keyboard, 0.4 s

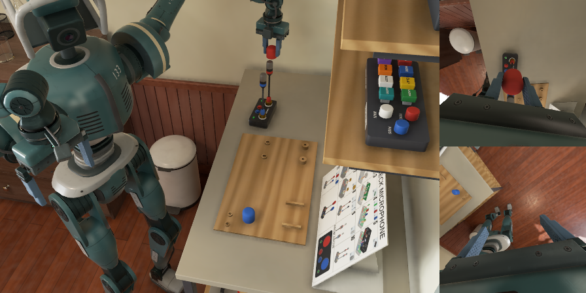R -339 619 567, 0 100 0, -60 0 -80, 110. L 145 884 1415, 0 100 1, 86 0 -51, 39. Base. Camera 1152, -4 69 72, 100 6 0

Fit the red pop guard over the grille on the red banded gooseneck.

L> a4 f1 s9 x10
